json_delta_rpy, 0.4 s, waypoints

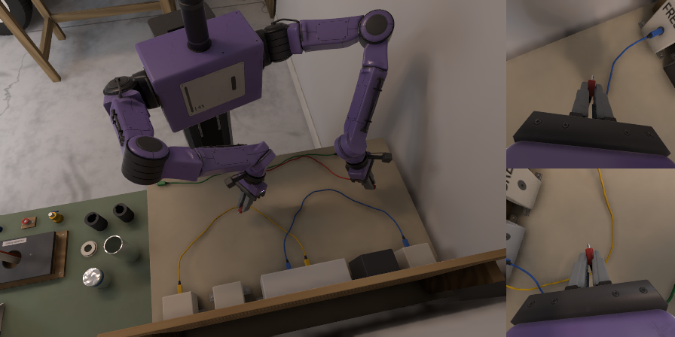R 420 -53 73, 26 -40 -88, -94 -30 -14, 13. L 545 367 75, 45 34 -82, 61 -79 0, 13. Base. Camera 750 -182 1043, -40 20 -89, 45 89 0

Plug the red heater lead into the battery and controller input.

{"right": {"position": {"x": 101.4, "y": 91.5, "z": 7.5}, "rotation": {"roll": 2.3, "pitch": -7.5, "yaw": 26.2}, "grip": 0.00}, "left": {"position": {"x": 56.4, "y": -63.8, "z": 8.2}, "rotation": {"roll": -0.9, "pitch": -0.4, "yaw": -26.0}, "grip": 0.00}, "base": {"forward": -0.1, "left": 0.0, "turn_left": 0.0}}
